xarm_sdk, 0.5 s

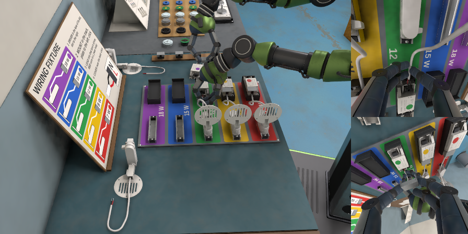R 542 71 149, -25 56 -79, -97 -15 20, 21, tips 0 -20 145, 12 23 147, -12 13 144. L 519 171 45, 24 9 -97, 93 28 26, 0, tips 0 8 145, 12 -8 147, -12 -7 147. Base. Camera 334 997 764, 24 -68 -69, -95 -30 -3
right.set_servo_cartesian([542.1, 70.5, 149.3, 165.7, 35.7, -89.7])
right.set_gripper_position(145)
right.move_thumb(0.0, -20.3, 144.9)
right.move_index(11.5, 23.4, 146.8)
right.move_middle(-11.5, 13.1, 144.1)
left.set_servo_cartesian([519.1, 171.1, 44.9, 165.1, -0.9, 106.9])
left.set_gripper_position(0)
left.move_thumb(0.0, 8.3, 144.6)
left.move_index(11.5, -7.7, 146.8)
left.move_middle(-11.5, -7.3, 147.0)
base.move(0.0, 0.0, 0.0)

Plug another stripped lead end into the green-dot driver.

right.set_servo_cartesian([541.7, 71.5, 149.5, 165.6, 35.7, -89.7])
right.set_gripper_position(41)
right.move_thumb(0.0, -12.8, 142.7)
right.move_index(11.5, 9.5, 142.6)
right.move_middle(-11.5, 12.8, 144.2)
left.set_servo_cartesian([523.3, 156.5, 44.9, 165.1, -0.8, 107.0])
left.move_thumb(0.0, -13.9, 132.1)
left.move_index(11.5, 11.3, 137.2)
left.move_middle(-11.5, 12.4, 137.0)
base.move(0.0, 0.2, 0.1)
